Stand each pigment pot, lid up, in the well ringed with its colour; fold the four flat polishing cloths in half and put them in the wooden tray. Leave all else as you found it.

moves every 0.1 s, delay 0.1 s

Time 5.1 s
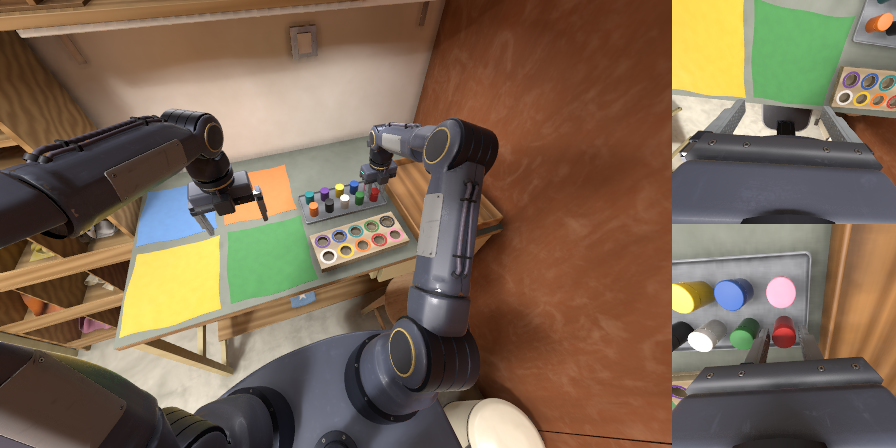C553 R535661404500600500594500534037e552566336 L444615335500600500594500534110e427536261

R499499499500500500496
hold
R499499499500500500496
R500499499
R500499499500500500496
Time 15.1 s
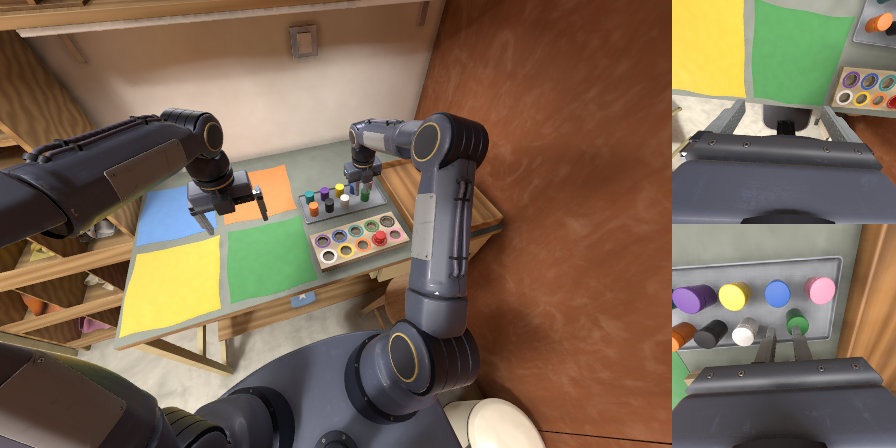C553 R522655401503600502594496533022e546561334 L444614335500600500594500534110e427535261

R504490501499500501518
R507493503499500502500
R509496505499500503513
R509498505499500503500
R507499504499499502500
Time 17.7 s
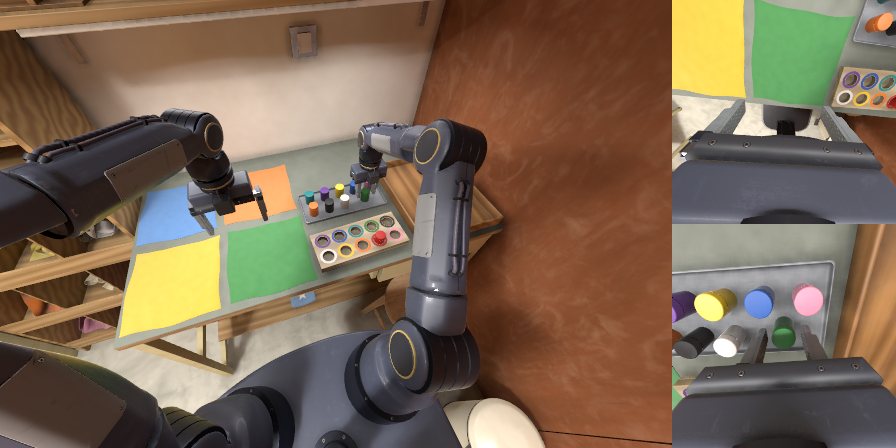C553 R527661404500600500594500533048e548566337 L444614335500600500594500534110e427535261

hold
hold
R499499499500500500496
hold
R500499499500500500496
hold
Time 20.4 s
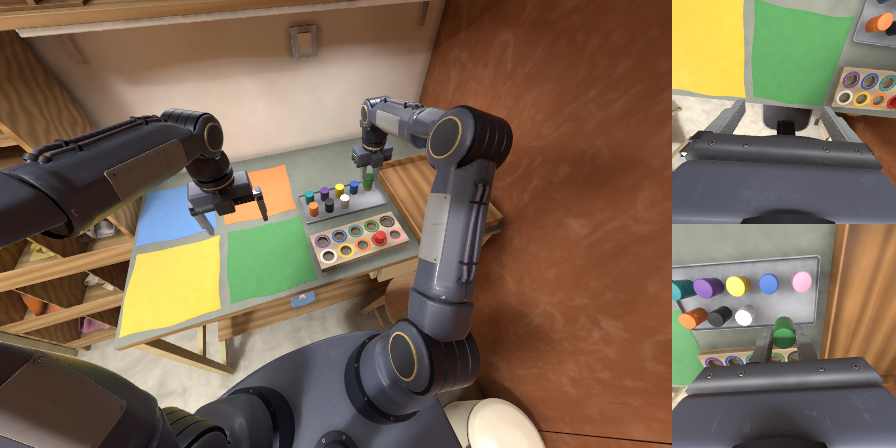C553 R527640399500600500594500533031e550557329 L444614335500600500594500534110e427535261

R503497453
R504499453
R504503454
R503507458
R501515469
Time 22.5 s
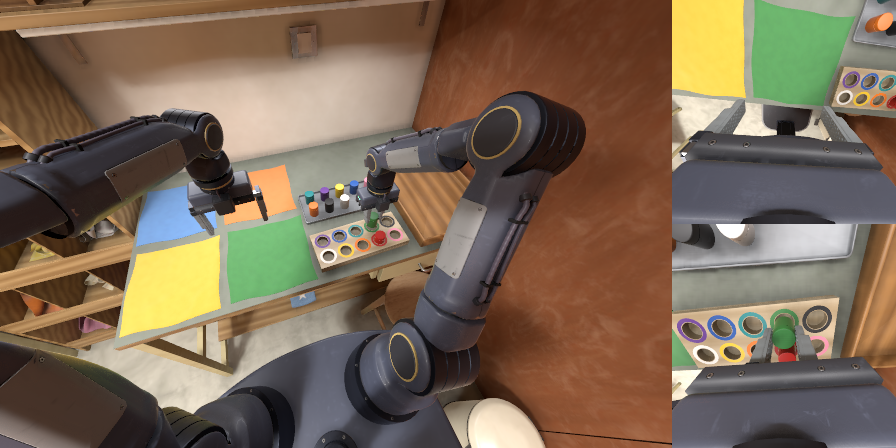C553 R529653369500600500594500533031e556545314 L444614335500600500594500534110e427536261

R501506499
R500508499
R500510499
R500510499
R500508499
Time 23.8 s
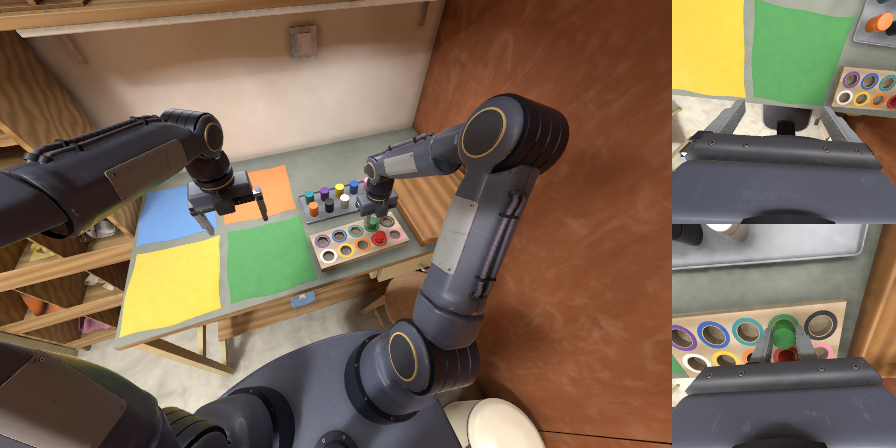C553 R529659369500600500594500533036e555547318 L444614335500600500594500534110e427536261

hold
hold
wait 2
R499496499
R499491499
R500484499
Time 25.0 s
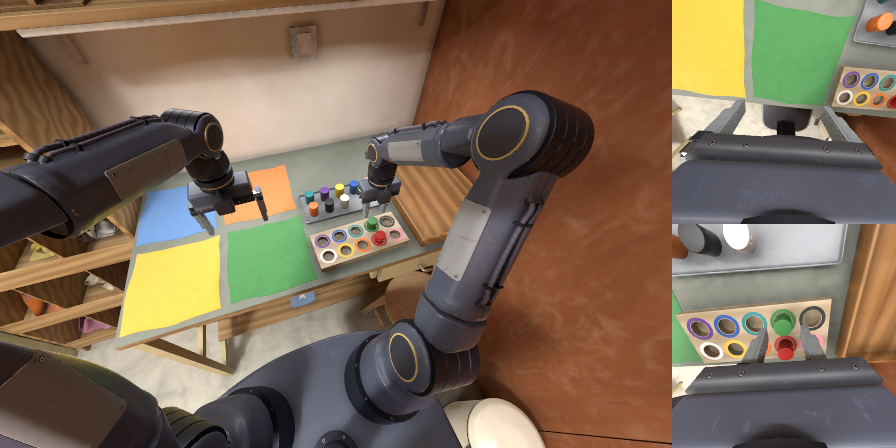C553 R529645373500600500594500533046e556544313 L444614335500600500594500534110e427536261

R501494542
R501498545
R501500546e493525532
R501500546e493528532
R501500546
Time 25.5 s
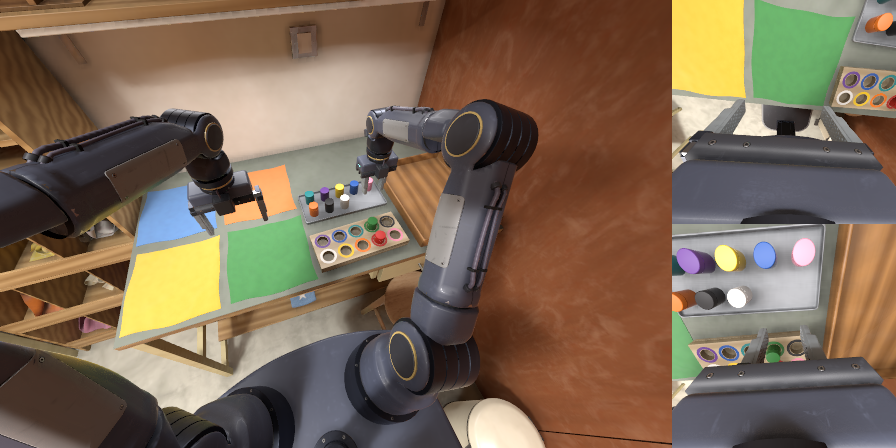C553 R530644396500600499594501533046e552555328 L444615335500600500594500534110e427536261

R501500545
R501503542
R501508535
R500514523
R500517512
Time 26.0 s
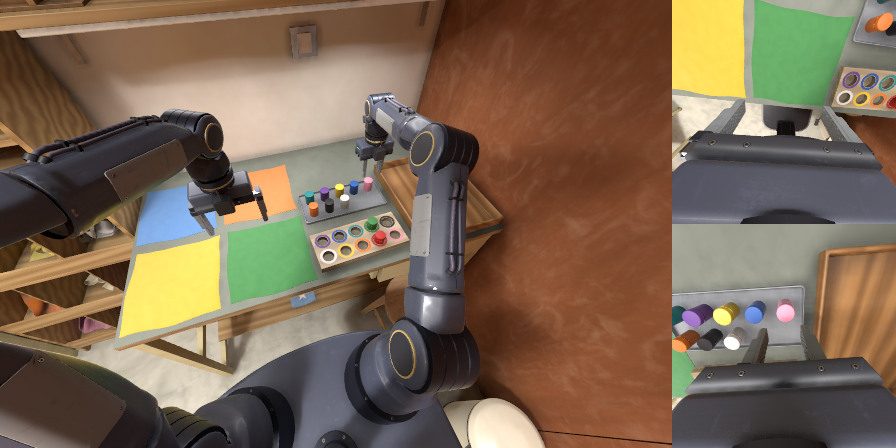C553 R531646415500600499594501533046e547569339 L444615335500600500594500534110e427535261

R500515505
R500509501
R500504499
hold
hold
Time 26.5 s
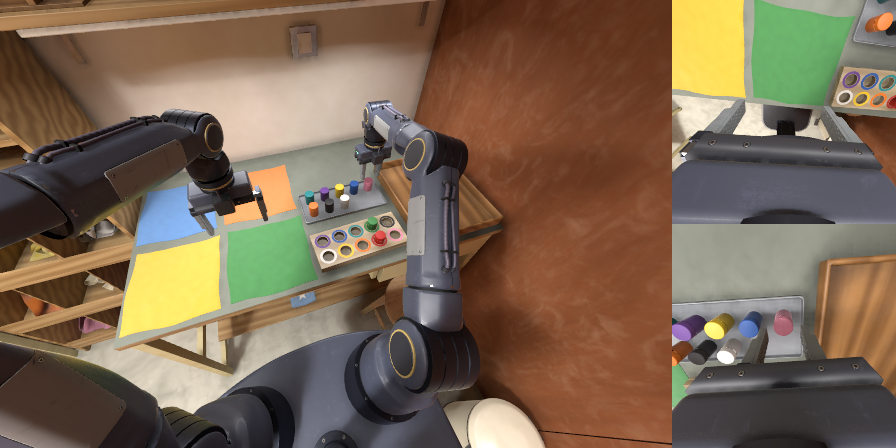C553 R531652417500600499594500533046e546575343 L444615335500600500594500534110e427535261

R499502499
R499505499
R500509498
R500512498
R500514498
R500514499
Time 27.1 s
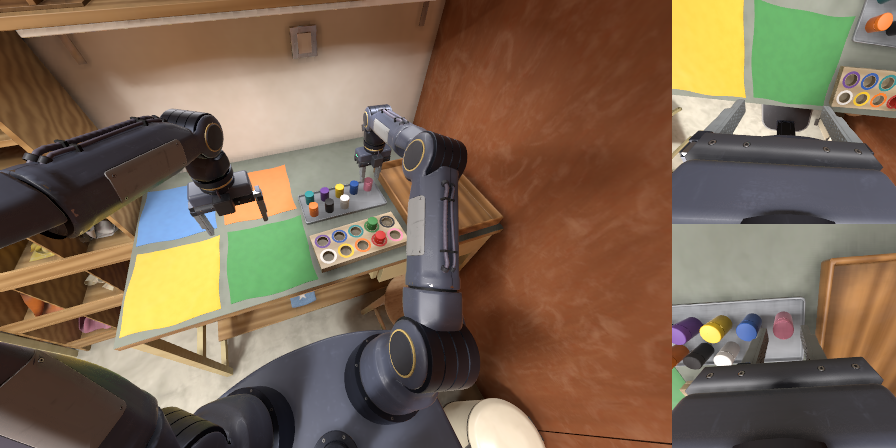C553 R530657417500600500594500533046e546576343 L444615335500600500594500534110e427536261

R500511499
R500507499
hold
R500500499
R499499499
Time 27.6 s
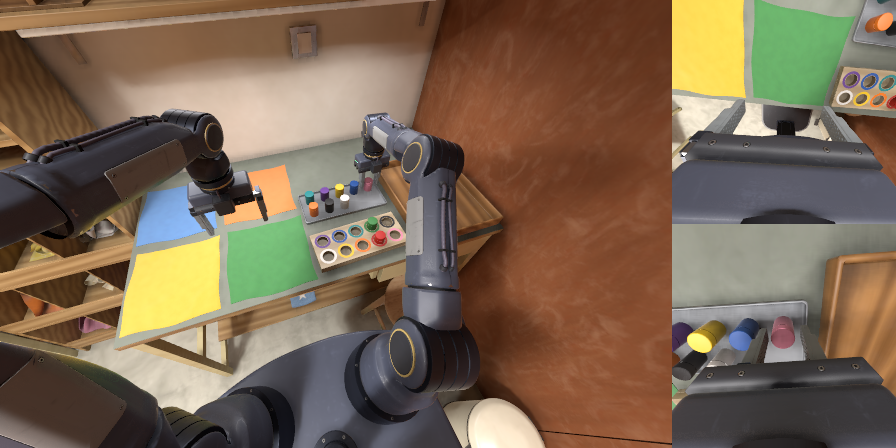C553 R531661417500600500594500533046e546578344 L444615335500600500594500534110e427536261

hold
hold
hold
R500499499500500500496
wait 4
R500499499501500500496
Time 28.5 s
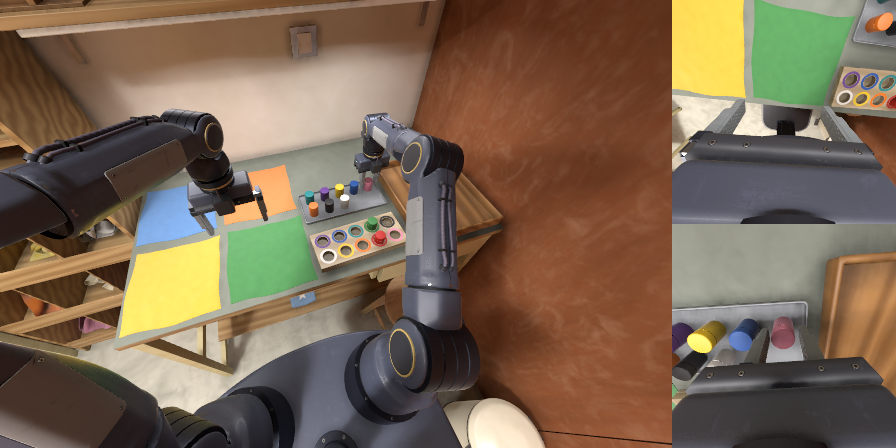C553 R531661417500600499594500533042e546578344 L444615335500600500594500534110e427536261

hold
R500498498500500500496
hold
R499499499500500500496
hold
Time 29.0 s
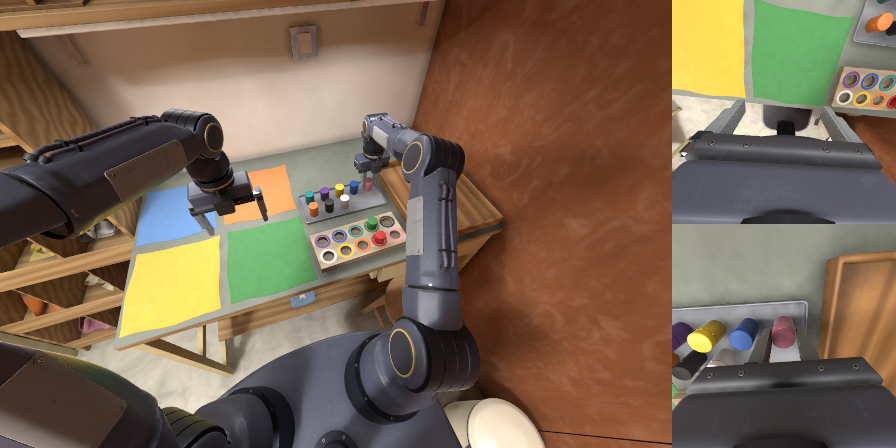C553 R531661417500600500594500533031e546578344 L444615335500600500594500534110e427536261

R500499499500500500496
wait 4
R499496499
R499492499
R500485499
R500479499
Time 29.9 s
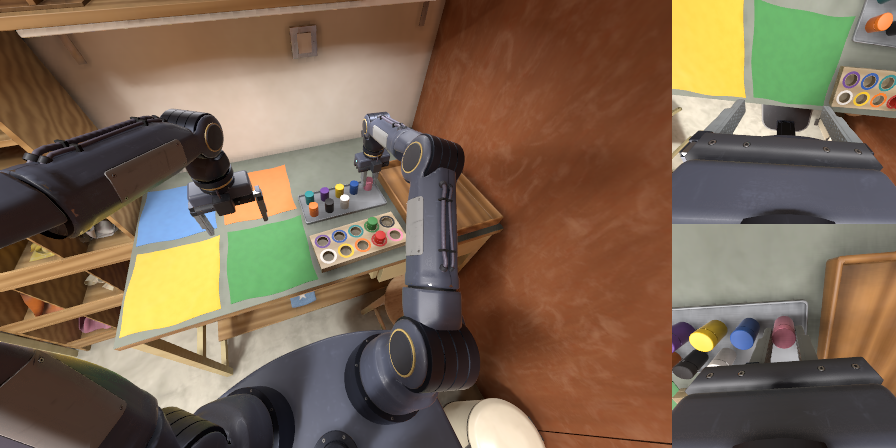C553 R530660417500600500594500533031e546577344 L444615335500600500594500534110e427536261

R500471499
R500465498
R502462492
R504464485
R507475473
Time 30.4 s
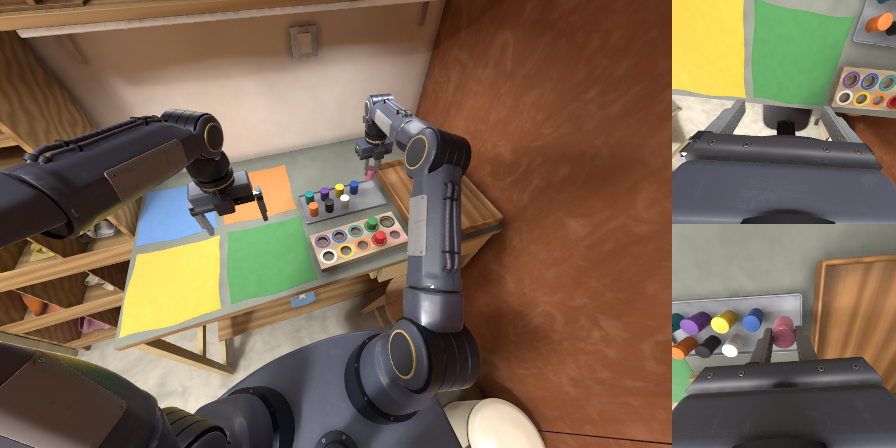C553 R531646416500600500594500533031e546571341 L444615335500600500594500534110e427536261

R511487462
R513495456
R513497455
R512499455
R512499455
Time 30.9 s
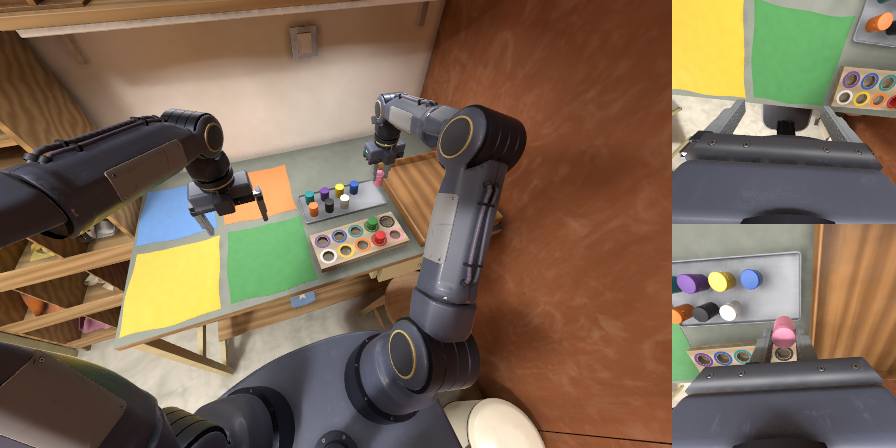C553 R536639399500600500594500533031e554554326 L444615335500600500594500534110e427536261

R512499456
R513499456
R513499456
R513500455
R511503458
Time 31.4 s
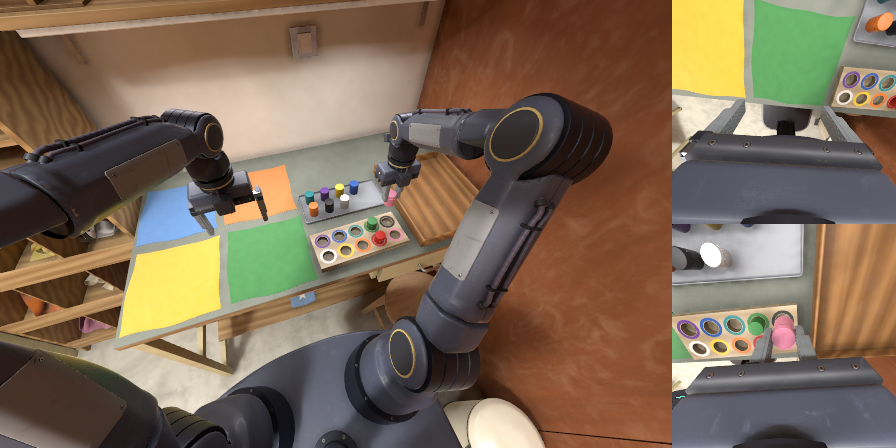C553 R543639374500600500594500533031e562541305 L444615335500600500594500534110e427536261

R510509464
R507517474
R504523484
R501523494
R500520498
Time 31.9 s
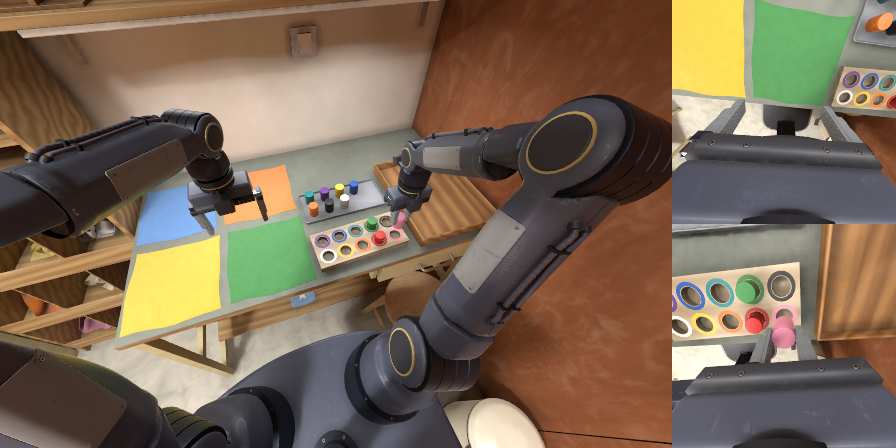C553 R547647360500600500594500533031e564540302 L444615335500600500594500534110e427536261

R500515499
R500509498
R500503499
hold
hold
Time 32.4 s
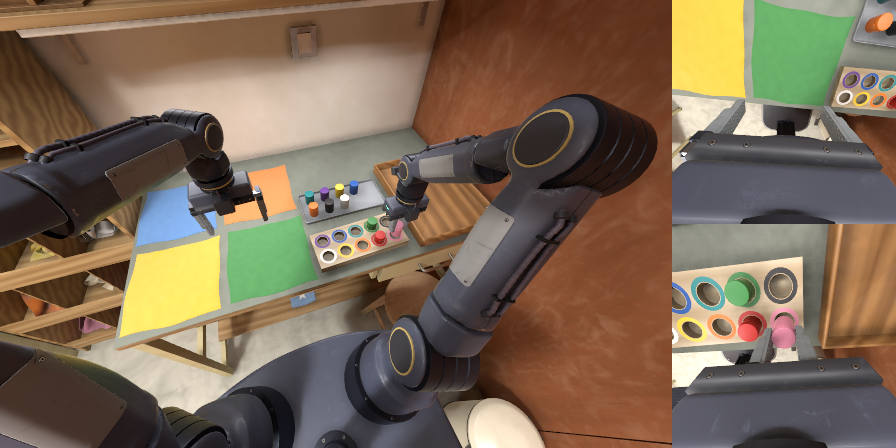C553 R547653360500600500594501533031e563541304 L444615335500600500594500534110e427536261

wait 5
R500501499
R500504499
R500507499
R500508499
R500509499
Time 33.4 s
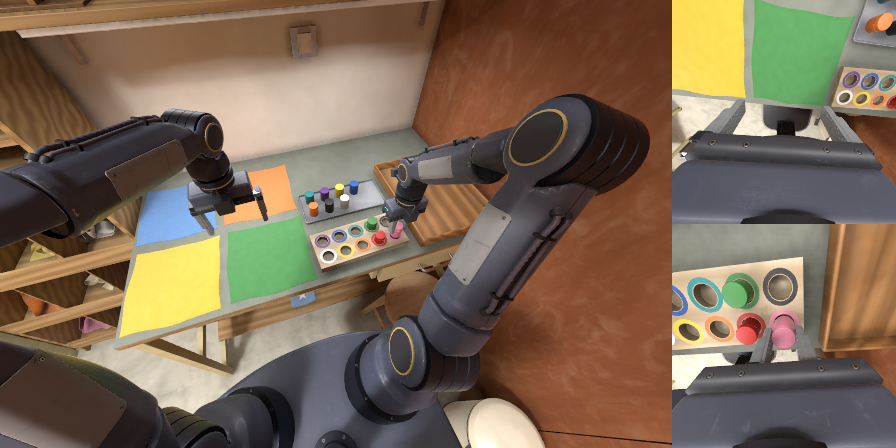C553 R547655360500600500594501533031e563542306 L444615335500600500594500534110e427536261

R500510499
R500508499
R500506499
hold
hold
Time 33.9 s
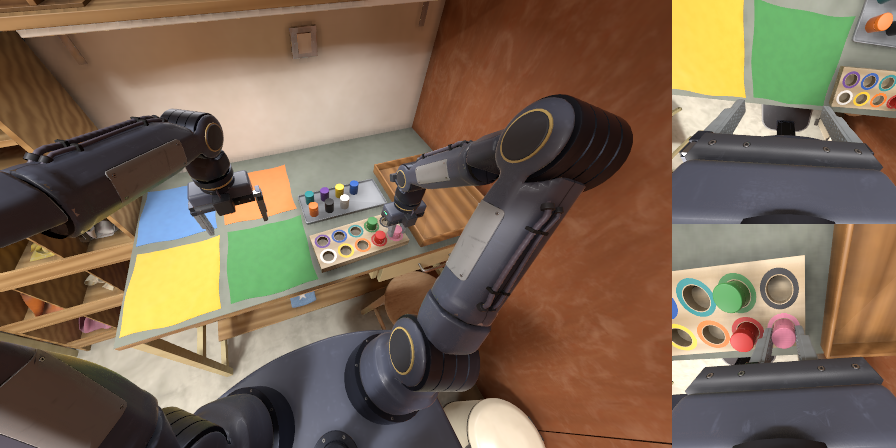C553 R547659360500600500594500533031e563544309 L444615335500600500594500534110e427536261

hold
hold
hold
R499500499
hold
hold
R500500499500500500515
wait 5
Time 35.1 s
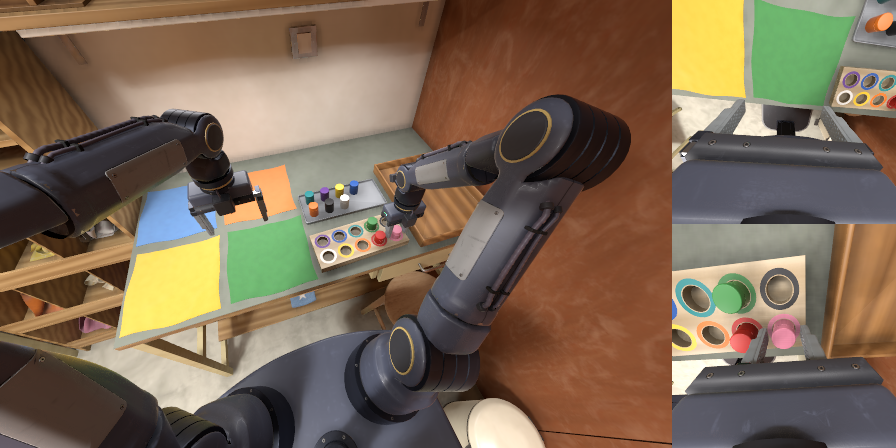C553 R547660360500600500594501533046e563544309 L444615335500600500594500534110e427536261

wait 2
R500496499
R500492499
R499484499
R499477500
R497471503
R494468509
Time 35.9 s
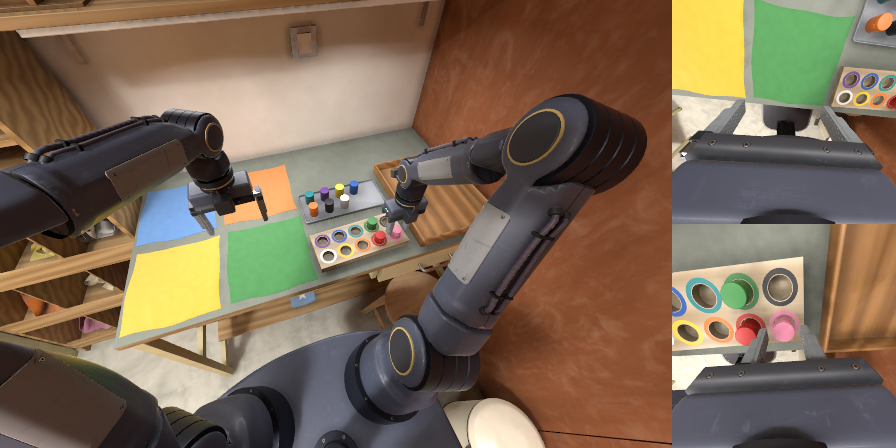C553 R547653360500600500594501533046e563541304 L444615335500600500594500534110e427536261

R487475520
R481486532
R477495538e491515531
R477498540
R477499540
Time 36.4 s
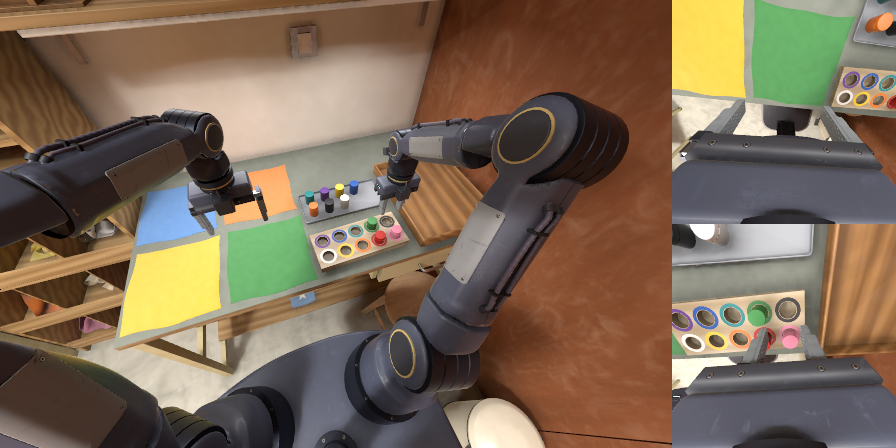C553 R539644375500600499594501533046e559545313 L444615335500600500594500534110e427536261

R476500540
R475500540
R476500540
R476499540
R477500539
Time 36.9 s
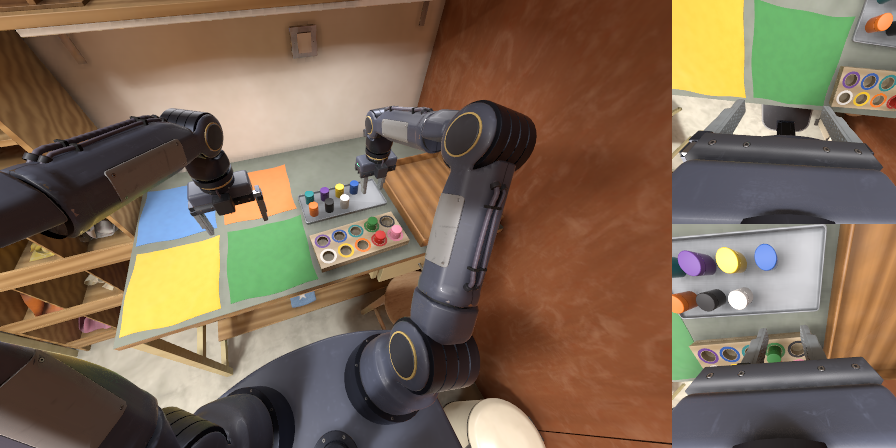C553 R527644396500600499594501533046e550557329 L444614335500600500594500534110e427536261

R478503537
R481507532
R486514522
R493518512
R498515504
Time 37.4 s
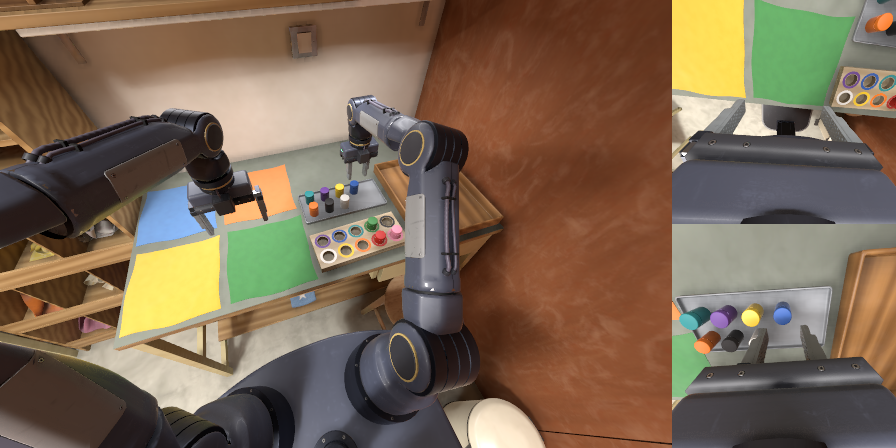C553 R517648412500600499594501533046e541571341 L444614335500600500594500534110e427535261

R500509500
R500505498
hold
hold
hold
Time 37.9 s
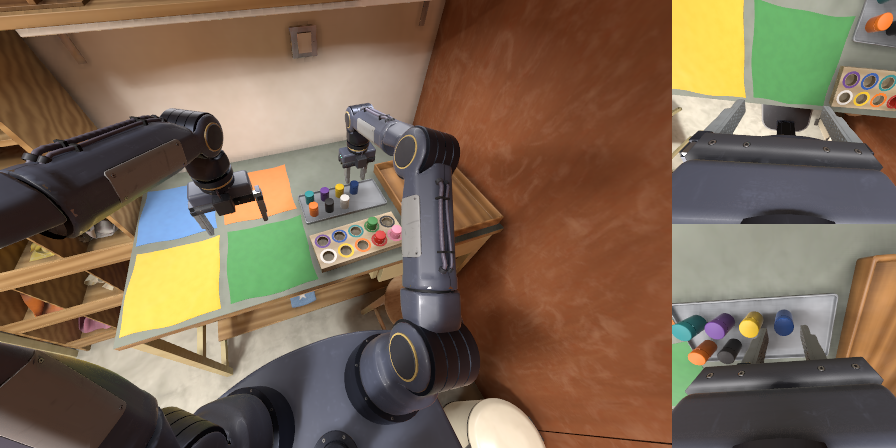C553 R517652413500600500594500533046e541572341 L444614335500600500594500534110e427535261

hold
R500502499
R500505499
R500509499
R500512499
R500514499
R500513499
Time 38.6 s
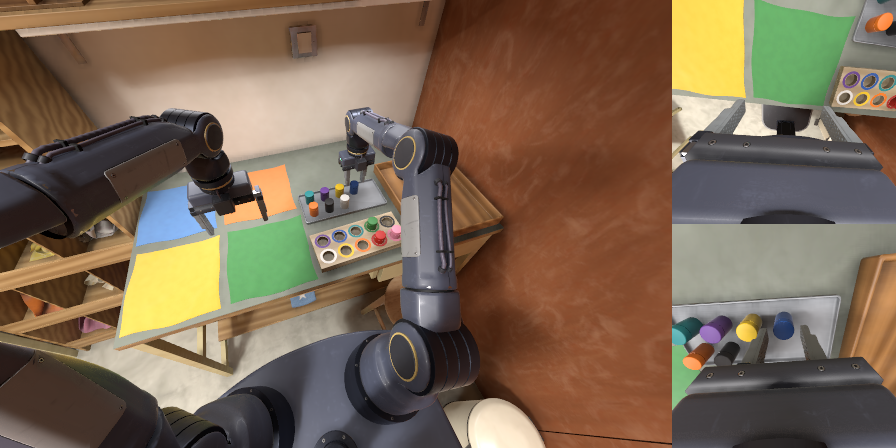C553 R517657413500600500594500533046e541574342 L444614335500600500594500534110e427535261

R500511499
R499508499
hold
hold
hold
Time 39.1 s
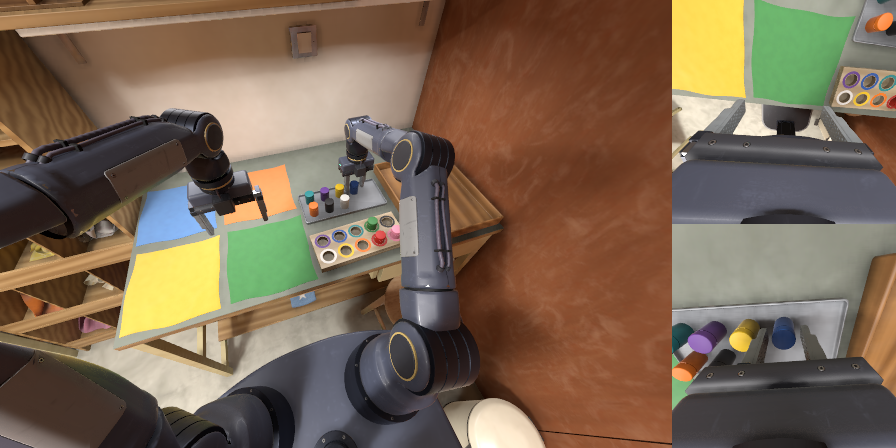C553 R517661413500600500594500533046e540575343 L444614335500600500594500534110e427535261

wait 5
R500498499500500500496
hold
hold
hold
hold
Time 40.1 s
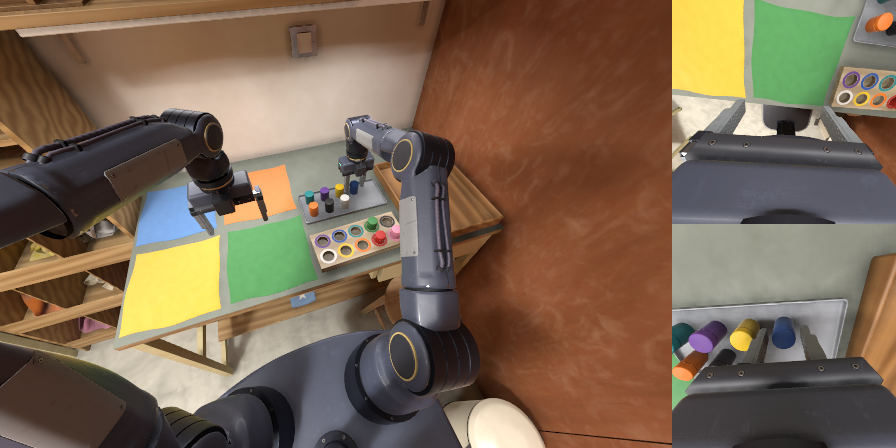C553 R517661413500600499594501533045e541575343 L444614335500600500594500534110e427535261

R500499498500500500496
hold
R500499499501500500496
hold
R500499499500500500496
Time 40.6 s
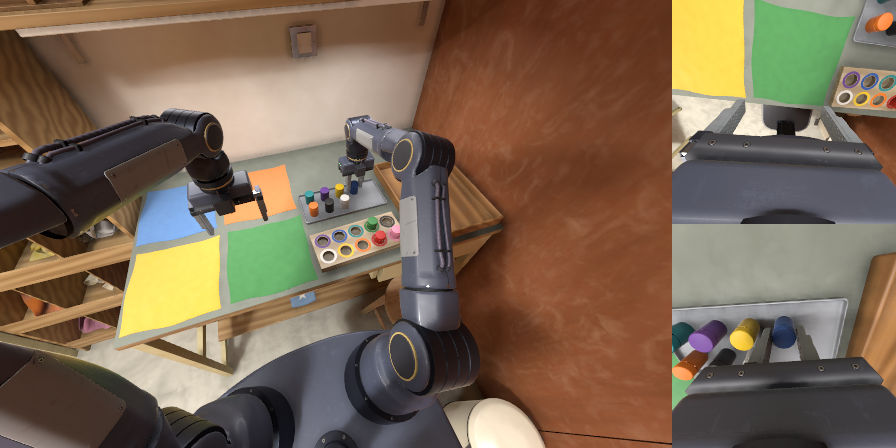C553 R517661413500600500594500533034e541575343 L444614335500600500594500534110e427535261

hold
R500499499500500500496
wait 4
R500496499
R500492499
R500484499
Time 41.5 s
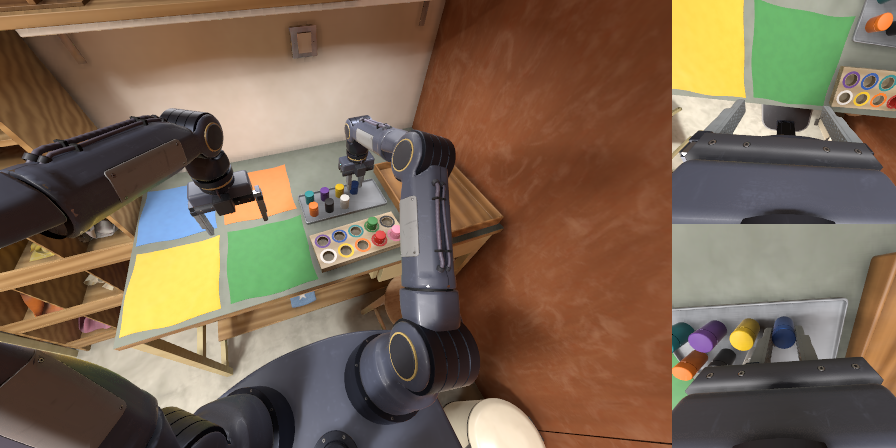C553 R517660413500600500594500533031e541574343 L444614335500600500594500534110e427535261

R500477499
R499468499
R499463497
R497462489
R495466479
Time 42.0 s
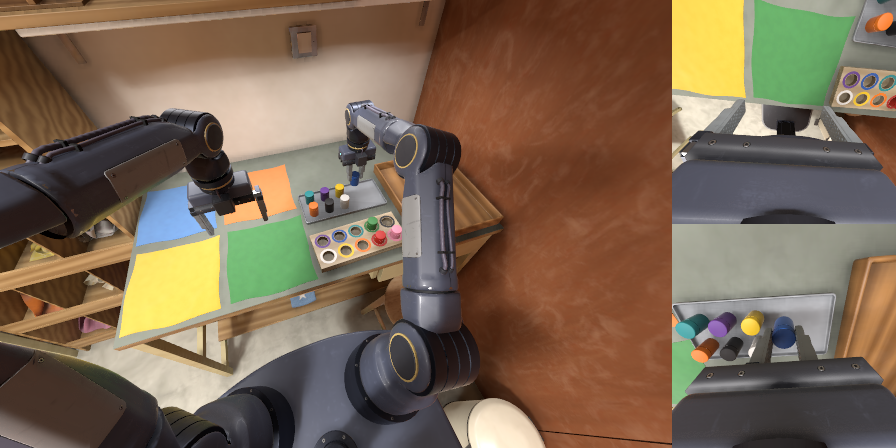C553 R517646412500600500594500533031e541567339 L444614335500600500594500534110e427535261

R492478467
R490489459
R488497454
R488498453
R487499452e509478476
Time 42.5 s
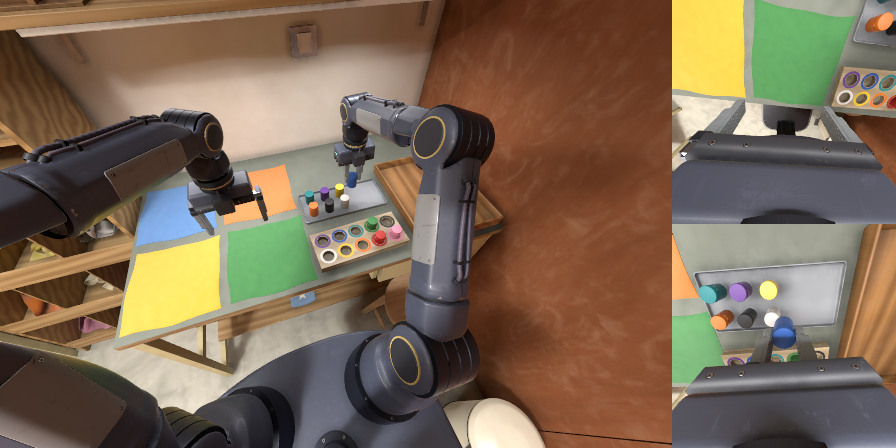C553 R513639397500600500594500533031e544555328 L444614335500600500594500534110e427536261

R487499452
R488499452
R488499453
R488502455
R490507460
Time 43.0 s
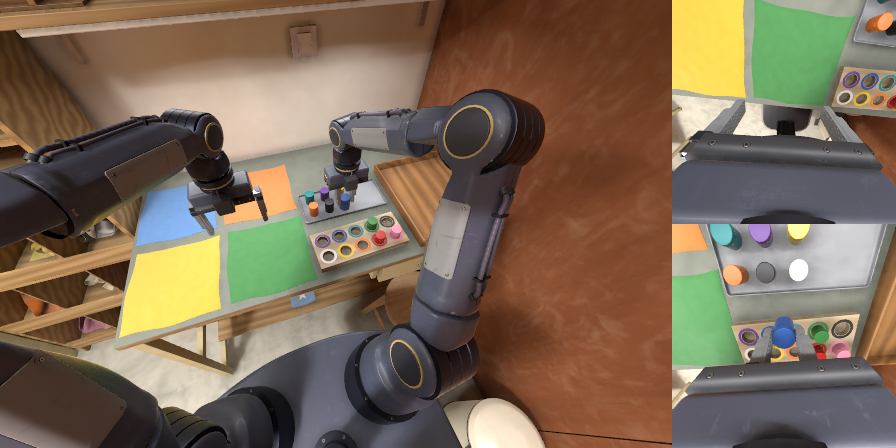C553 R506639370500600500594500533031e548543314 L444615335500600500594500534110e427536261

R493515470
R495523481
R497525491
R499522497
R501516499
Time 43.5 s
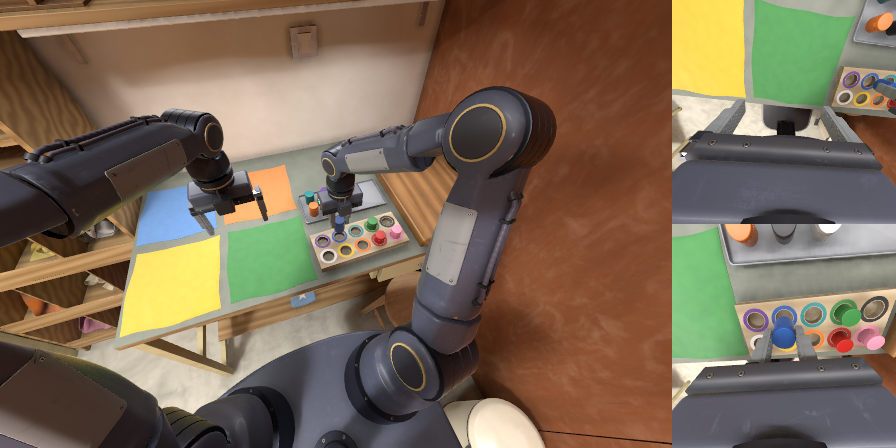C553 R503649359500600500594500533031e546543314 L444615335500600500594500534110e427536261

R500510499
R500505499
hold
hold
hold
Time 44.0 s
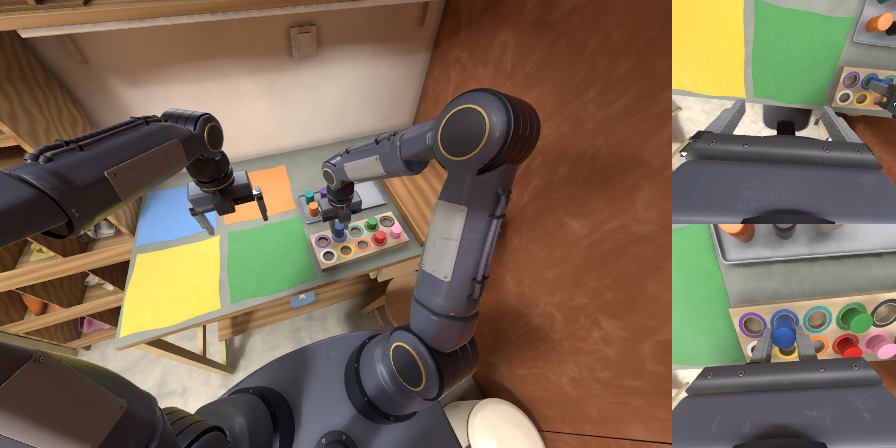C553 R503653359500600500594500533031e545544316 L444615335500600500594500534110e427536261

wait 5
R501501499
R501503498
R501506498
R500508498
R500509499
R500510499
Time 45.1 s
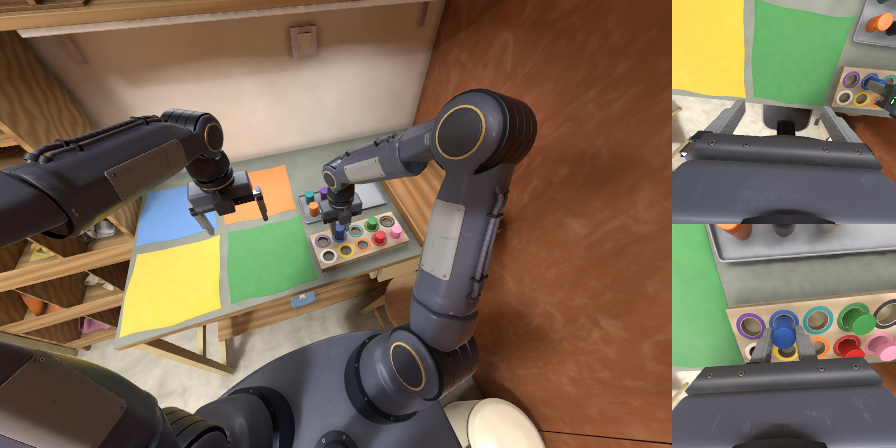C553 R503655359500600500594500533031e545545317 L444615335500600500594500534110e427536261

R500508499
R500505500
R500503499
hold
hold
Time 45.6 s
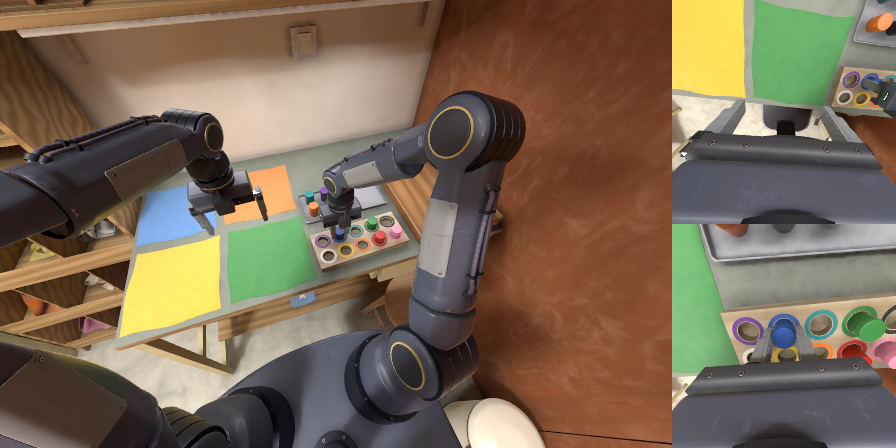C553 R503659359500600500594500533031e543546319 L444615335500600500594500534110e427536261

hold
hold
R500499499500500500515
hold
hold
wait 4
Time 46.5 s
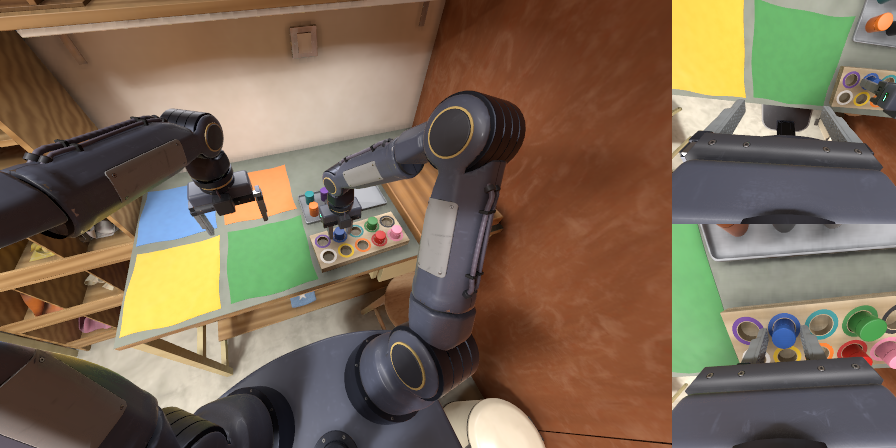C553 R503659359500600500594500533046e543546319 L444615335500600500594500534110e427536261

hold
R500497500
R500493499
R500486499
R500479499
R500472503
R501469507
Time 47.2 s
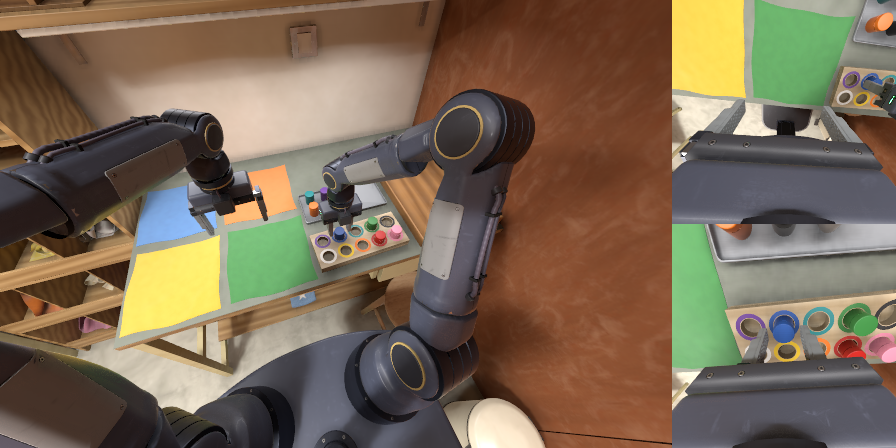C553 R503653359500600500594500533046e546544315 L444615335500600500594500534110e427536261

R503475519
R505484532
R506493540
R506497543
R506499544
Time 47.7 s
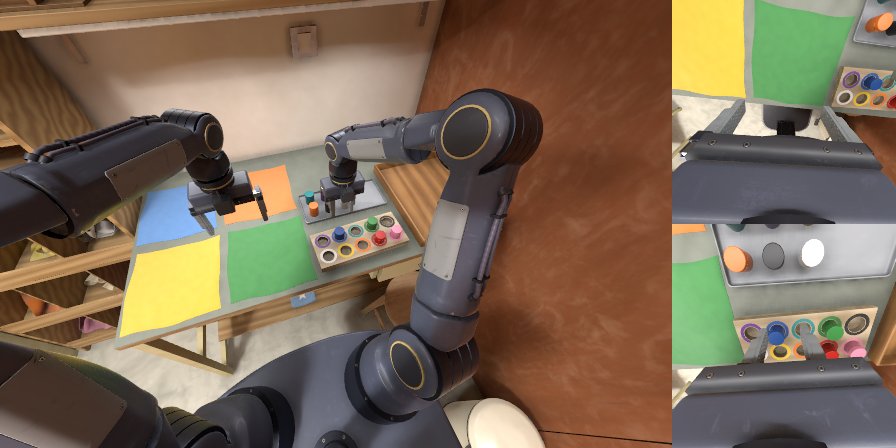C553 R505644373500600499594501533046e545547320 L444615335500600500594500534110e427536261

R506501543
R506505539
R505510532
R503515521
R501517511
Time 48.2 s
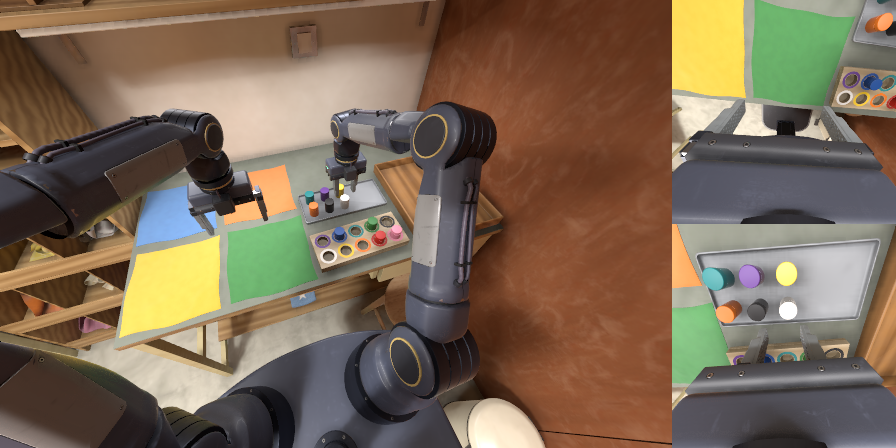C553 R508647393500600499594501533046e542557331 L444615335500600500594500534110e427536261

R500514504
R500509500
R500504499
hold
hold
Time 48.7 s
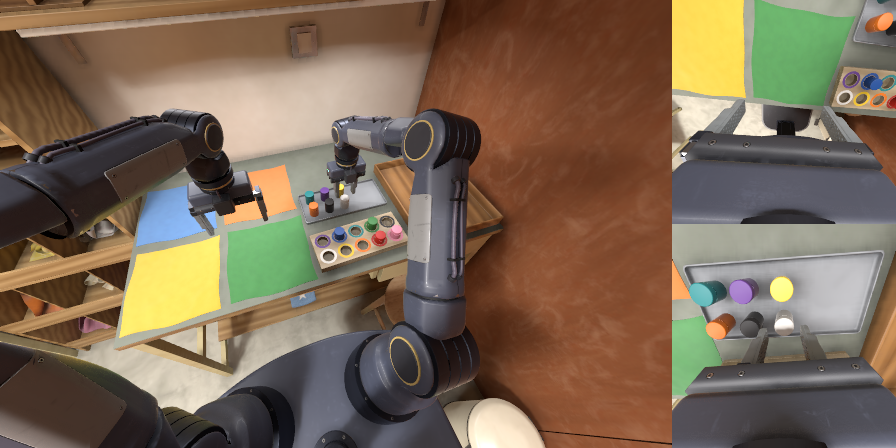C553 R508652395500600500594500533046e541559333 L444615335500600500594500534110e427536261

hold
R500502499
R500505499
R500510499
R500512499
R500514499
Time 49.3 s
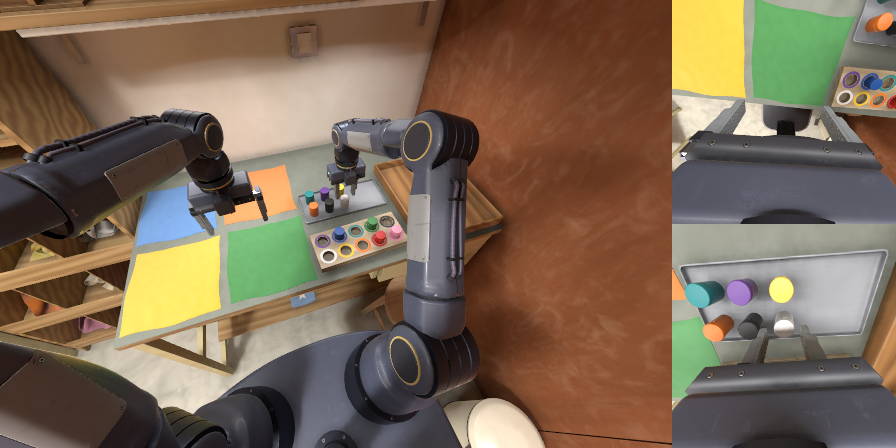C553 R508655395500600500594500533046e541561334 L444615335500600500594500534110e427536261

R500513499
R500511499
R500507499
R500503499
hold
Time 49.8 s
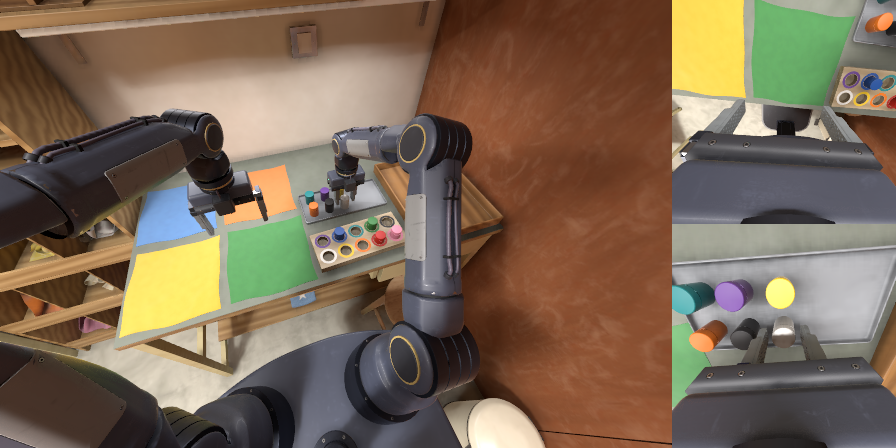C553 R508661395500600500594500533046e540563335 L444615335500600500594500534110e427536261

hold
hold
R500499499500500500496
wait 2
R499499499500500500496
hold
